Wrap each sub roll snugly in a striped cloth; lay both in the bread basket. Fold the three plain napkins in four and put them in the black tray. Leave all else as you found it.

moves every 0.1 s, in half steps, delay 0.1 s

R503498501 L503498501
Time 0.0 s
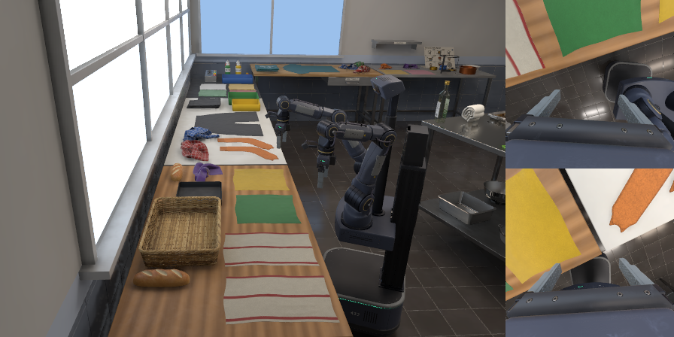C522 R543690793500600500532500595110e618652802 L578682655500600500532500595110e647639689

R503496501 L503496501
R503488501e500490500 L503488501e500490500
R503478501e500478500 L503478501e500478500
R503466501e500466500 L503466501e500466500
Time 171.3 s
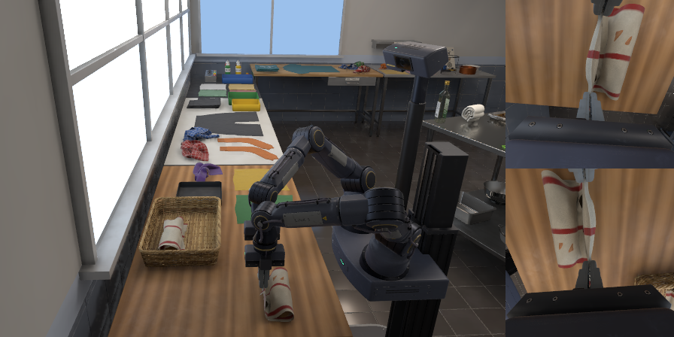C522 R513696536499600500400500493002e553613599 L514696501500600500600500508002e585613475

R545498504 L545498504
R545502504 L545502504
R546506506 L546506506
R546510506 L548510505e529488498
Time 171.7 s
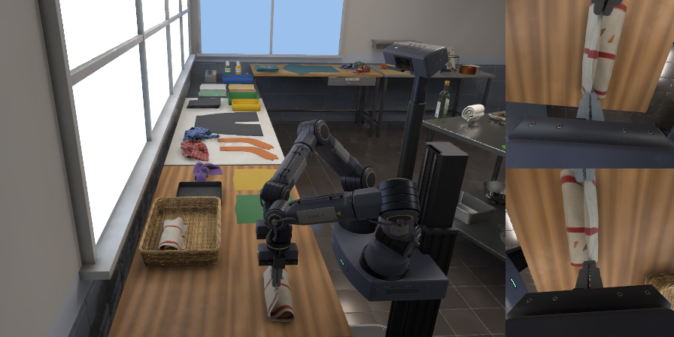C522 R522696536500600500400500493002e557609601 L523696501500600500600500508002e593608476

R544514505 L545512504
R540518503 L541516505
R538520504 L538520504
R535522504 L535522504
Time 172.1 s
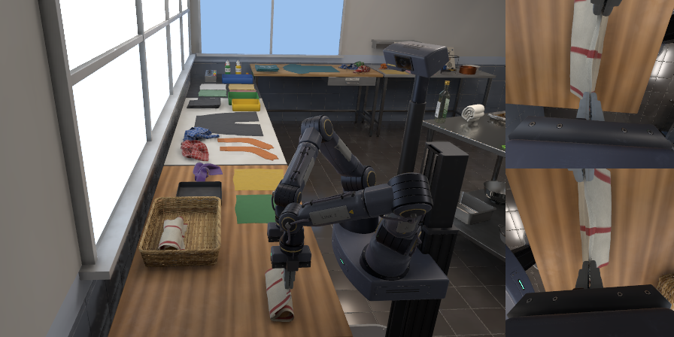C522 R531700537500600500400500492002e559606601 L532699502500600500600500508002e598606476

R531528504 L531528504
R527536504 L528534503
R521540503 L521540503
R513540501 L513540501
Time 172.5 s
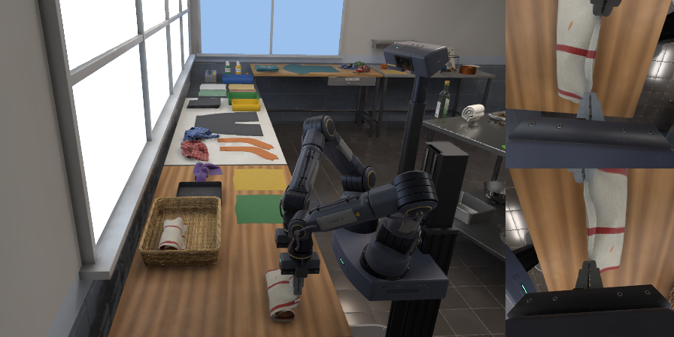C522 R537707537500600500400500492002e560607599 L538706502500600500600500508002e599606476

R506536501 L506536501
R501532502 L501532502
R499524503 L499524503
R499516503 L499514503
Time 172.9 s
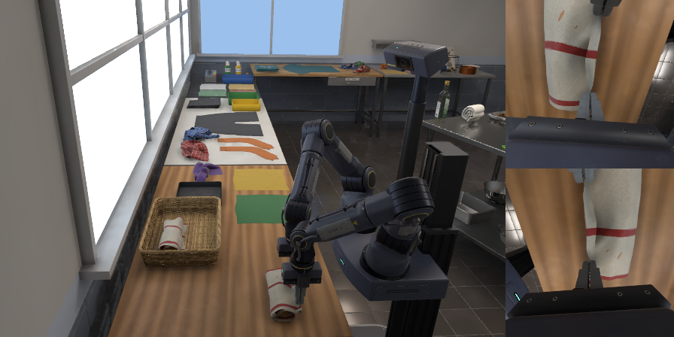C522 R538714537500600500400500493002e558610597 L539714502500600500600500508002e595610473

R501508502 L501506502
R501502502
hold
hold
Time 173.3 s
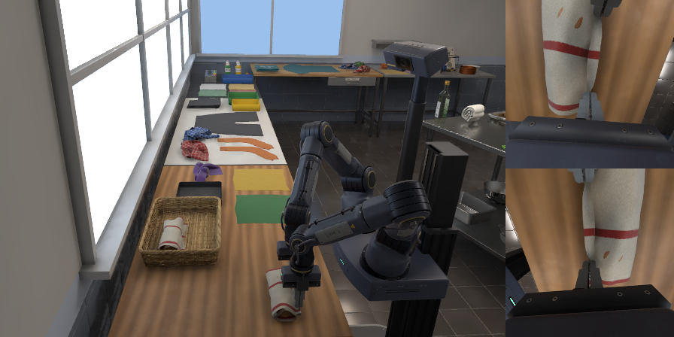C522 R537716537500600500400500493002e558610596 L539716502500600500600500508002e595610473

R504500502 L504500502
R507502503500500500510 L507502503500500500510
R507502503500500500508 L506502501500500500508
hold
hold
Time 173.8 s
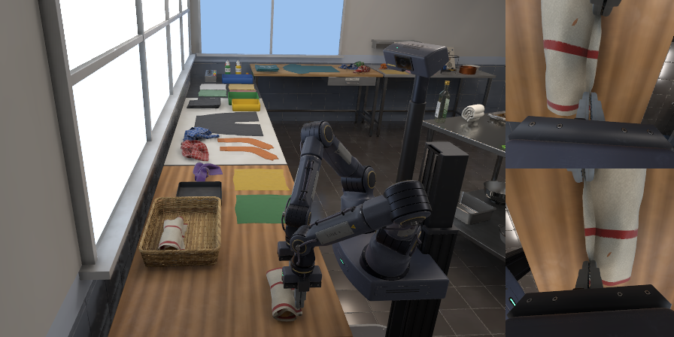C522 R538717537500600500400500493002e558610596 L540716502500600500600500508012e595610473

hold
hold
hold
R504506502 L504506502
